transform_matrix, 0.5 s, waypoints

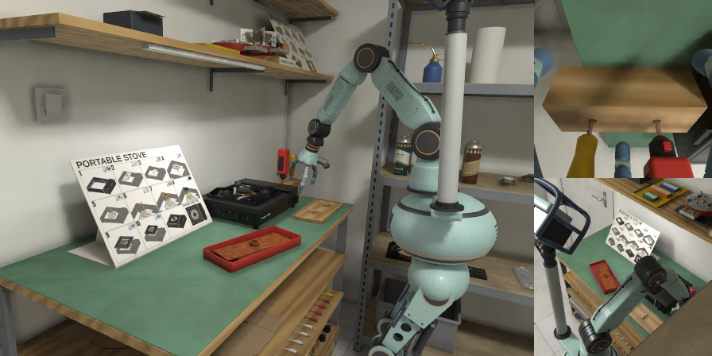R 519 -140 85, 30 -1 -95, 50 85 14, 133, tips 0 -75 147, 64 37 147, -65 37 147. Base. Camera -62 1339 443, 44 -87 -22, -89 -46 4
matrix: -0.810 0.503 0.300 0.519 0.524 0.852 -0.015 -0.140 -0.263 0.145 -0.954 0.085; gripper: 0.133; thumb: 0.000 -0.075 0.147; index: 0.064 0.037 0.147; middle: -0.065 0.037 0.147
base: 0.000 0.000 0.000

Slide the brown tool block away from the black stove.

matrix: -0.798 0.502 0.333 0.560 0.528 0.849 -0.013 -0.142 -0.289 0.165 -0.943 0.060; gripper: 0.134; thumb: 0.000 -0.076 0.147; index: 0.065 0.037 0.147; middle: -0.065 0.037 0.146
